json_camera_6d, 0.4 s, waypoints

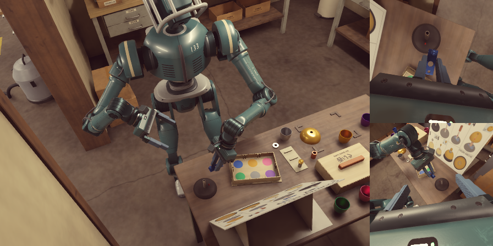R -62 42 1110, 85 45 27, -18 74 -65, 110. L 127 176 1239, -26 76 60, -42 -65 63, 21. Base. Camera 1145, -11 -67 -74
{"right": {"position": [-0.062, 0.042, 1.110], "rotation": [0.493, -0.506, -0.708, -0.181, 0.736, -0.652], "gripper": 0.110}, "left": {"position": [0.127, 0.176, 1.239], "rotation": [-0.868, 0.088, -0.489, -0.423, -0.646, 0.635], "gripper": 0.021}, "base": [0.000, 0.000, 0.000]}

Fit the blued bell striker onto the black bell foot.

{"right": {"position": [-0.061, 0.041, 1.110], "rotation": [0.492, -0.507, -0.708, -0.181, 0.736, -0.652], "gripper": 0.110}, "left": {"position": [0.111, 0.184, 1.241], "rotation": [-0.893, 0.036, -0.449, -0.353, -0.676, 0.647], "gripper": 0.011}, "base": [0.000, 0.000, 0.000]}
